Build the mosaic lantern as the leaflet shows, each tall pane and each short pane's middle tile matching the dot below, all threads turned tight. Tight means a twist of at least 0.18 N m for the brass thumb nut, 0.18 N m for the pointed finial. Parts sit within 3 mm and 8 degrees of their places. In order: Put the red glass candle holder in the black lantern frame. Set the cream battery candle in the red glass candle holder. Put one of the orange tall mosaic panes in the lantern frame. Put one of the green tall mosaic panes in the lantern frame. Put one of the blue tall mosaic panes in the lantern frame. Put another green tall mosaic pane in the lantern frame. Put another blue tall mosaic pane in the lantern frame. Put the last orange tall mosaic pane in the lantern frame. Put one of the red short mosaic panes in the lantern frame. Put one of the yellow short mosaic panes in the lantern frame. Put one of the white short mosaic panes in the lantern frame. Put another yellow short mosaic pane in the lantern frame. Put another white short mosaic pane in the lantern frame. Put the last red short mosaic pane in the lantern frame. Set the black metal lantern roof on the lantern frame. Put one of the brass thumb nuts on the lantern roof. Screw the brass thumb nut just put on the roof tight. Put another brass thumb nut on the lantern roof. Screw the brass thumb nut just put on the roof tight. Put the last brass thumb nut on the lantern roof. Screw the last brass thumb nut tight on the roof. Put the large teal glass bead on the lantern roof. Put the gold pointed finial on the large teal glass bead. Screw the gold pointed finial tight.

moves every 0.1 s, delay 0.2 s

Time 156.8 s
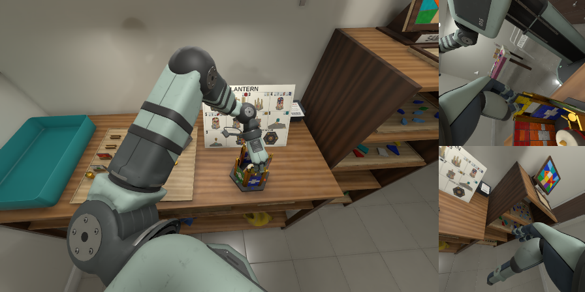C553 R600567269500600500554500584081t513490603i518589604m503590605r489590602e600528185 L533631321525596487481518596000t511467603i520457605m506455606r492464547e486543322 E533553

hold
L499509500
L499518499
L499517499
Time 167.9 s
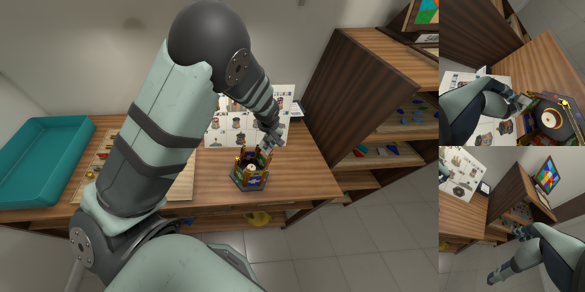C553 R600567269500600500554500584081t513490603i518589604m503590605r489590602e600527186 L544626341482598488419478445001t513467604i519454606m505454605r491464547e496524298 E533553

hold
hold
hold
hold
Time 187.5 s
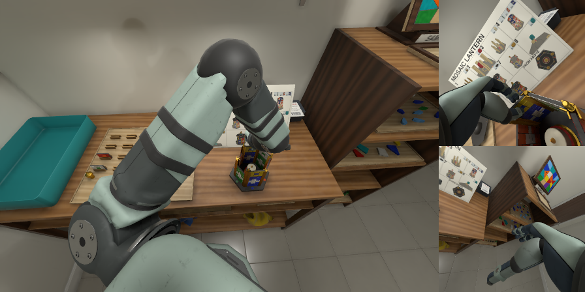C553 R599567269500600500554500584081t513490603i518589604m503590605r489590602e600527186 L533634350501600506510506401019t512478604i519446605m508445605r492465551e500531303 E533553

L464474510m498500500r500500503e471476498
L446491515499501500500t500499500r500500502e465484509
L439500516e459489515
L438501515
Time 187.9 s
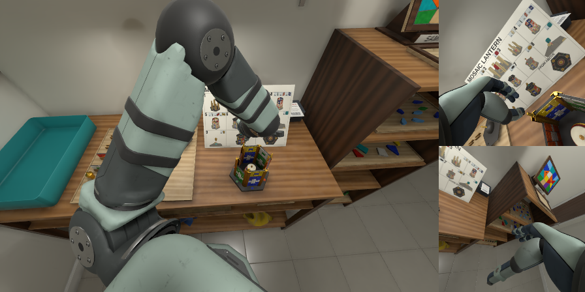C553 R599567269500600500554500584081t513490603i518589604m503590605r489590602e600528186 L518623355501600505509505401019t512477604i520445605m506445605r492466555e487521303 E533553

L438500511
L437499506499501500500
L437500502
L437501498
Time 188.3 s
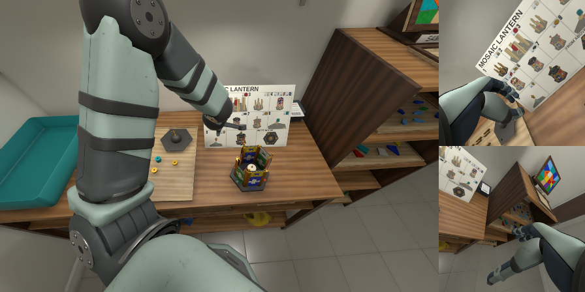C553 R600567269500600500554500584081t513490603i518589604m503590605r489590602e600528185 L491623360501600505508504400019t512476604i520445605m505445605r492466555e465517307 E533553

L438503496499501501500
L441506495
L445509493e452507490
L451511492499501500500e472503490
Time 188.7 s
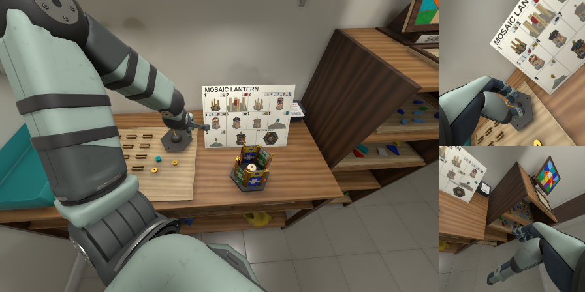C553 R600567269500600500554500584081t513490603i518589604m503590605r489590602e601528186 L464624359501600504507504400019t512476604i520445605m505445605r492466555e440518305 E533553

L454511492e487500492
L454512492e493501497
L453513491e494504502
L453513491499500500500e495507506
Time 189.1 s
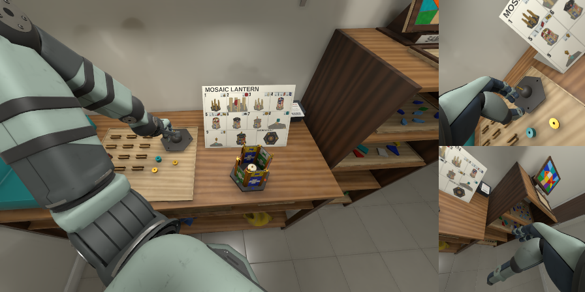C553 R600567269500600500554500584081t513490603i518589604m503590605r489590602e601528186 L443630355501600503506503400019t512476604i520445605m505445605r492466555e431519302 E533553

L452514491e496510511
L452514491500501500500e497514516
L453514491e496519519
L454514491500500500500e495523520
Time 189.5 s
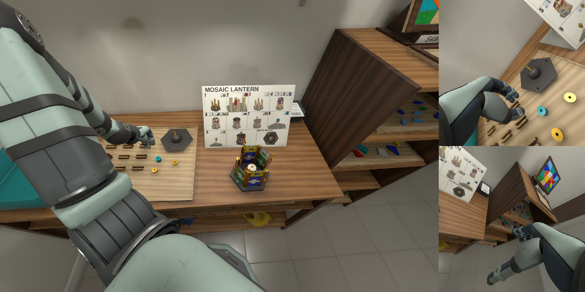C553 R600567269500600500554500584081t513490603i518589604m503590605r489590602e601528186 L422636352501600502506502400019t512476604i520445605m505445605r492466555e429524306 E533553

L454513491e492525519
L454513491500500500500e482525511
L454513491500501500500
L455513491500501500500
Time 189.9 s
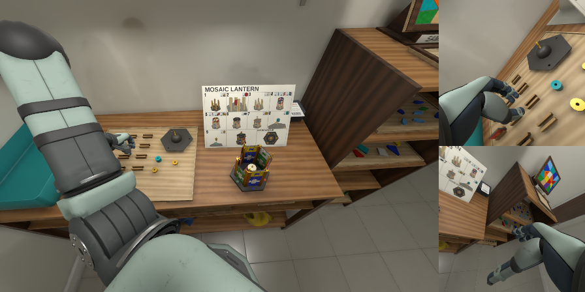C553 R600567269500600500554500584081t513490603i518589604m503590605r489590602e601528186 L400642348500600501505501400019t512476604i520445605m505445605r492466555e423534313 E533553

L454514491e477529502
L454514491e478531501
L455513491500500501500
L456514491
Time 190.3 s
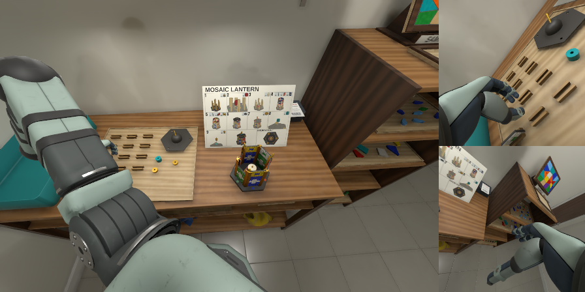C553 R600567269500600500554500584081t513490603i518589604m503590605r489590602e601528186 L380649344500600501504501400019t512476604i520445605m505445605r492466555e412547313 E533553

L462515492500500500500
L472516494
L484517497
L495516498500500501500
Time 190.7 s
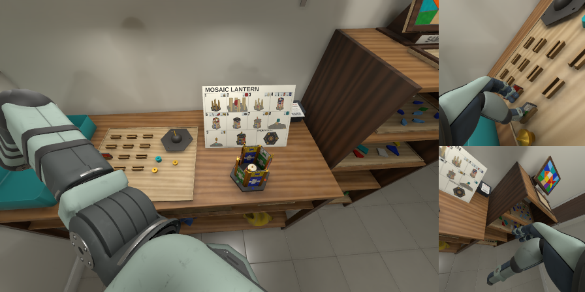C553 R600567269500600500554500584081t513490603i518589604m503590605r489590602e602528186 L364656341500600500504500400019t512476604i520445605m505445605r492466555e403560308 E533553

L500509499
L501502499
hold
hold
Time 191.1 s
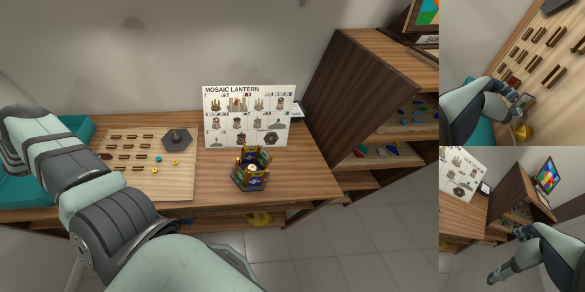C553 R600567269500600500554500584081t513490603i518589604m503590605r489590602e601528186 L362660341500600500504500400019t512476604i520445605m505445605r492466555e400563307 E533553

hold
hold
hold
L502499498
hold
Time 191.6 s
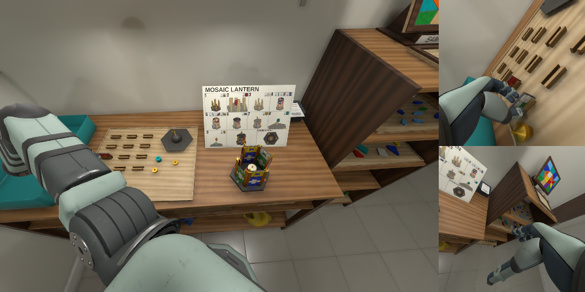C553 R600567269500600500554500584081t513490603i518589604m503590605r489590602e601528186 L362660341500600500504500400019t512476604i520445605m505445605r492466555e401563307 E533553

hold
hold
L501502499t500498500i500503500m500503500
L502504499501501499500t500496500i500504500m500505500
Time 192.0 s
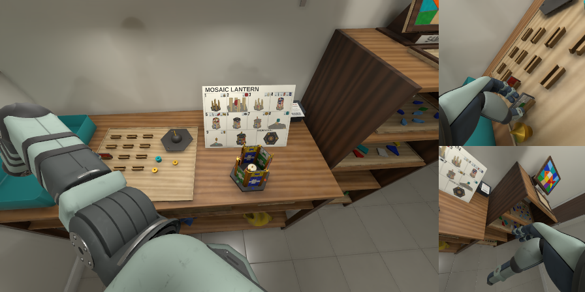C553 R600567269500600500554500584081t513490603i518589604m503590605r489590602e601528186 L363660341500600500504500400019t512476604i520445605m505445605r492466555e401563307 E533553

L501502499t500496500i500505500m500505500
L500500499t500496500i500505500m500505500
Lt500496500i500505500m500505500
Lt500496500i500505500m500505500
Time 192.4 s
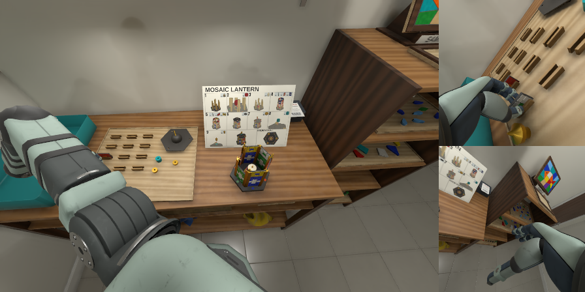C553 R600567269500600500554500584081t513490603i518589604m503590605r489590602e601528186 L363662341500600501503501400009t512472604i520450605m505450605r492466555e400565307 E533553

Lt500496500i500505500m500505500
Lt501500500i500501500m500501500
Lt501492497i499504498m500504497r500500499
Lt502484493i498507496m499507495r500500497
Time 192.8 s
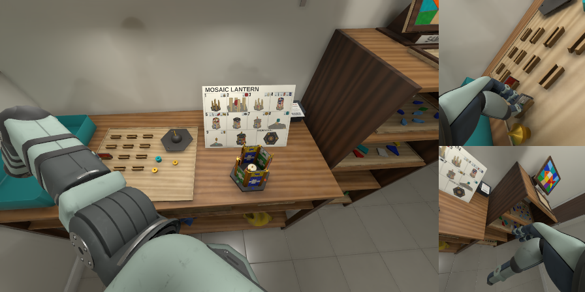C553 R600567269500600500554500584081t513490603i518589604m503590605r489590602e601528186 L363662341500600501503501400004t513470605i520454606m505454606r492466555e400565307 E533553

Lt502479491i498510495m499510494
L501497498t502481492r500500498
L503488499r500500498
L507479500500501501500r500500498e512485510
